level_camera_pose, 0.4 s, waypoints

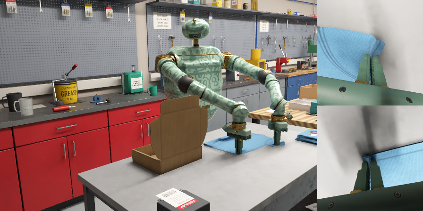R 385 511 1354, 1 100 0, -65 1 76, 5. L 621 511 1466, -1 100 -2, 17 -2 -99, 5. Base. Camera 525, -1 19 98, 100 4 0
R596628588501600500435501576005 L655628617499600498517498401005 B500500500

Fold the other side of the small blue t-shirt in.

R596629589501600500435501576000 L655629617499600499517499401000
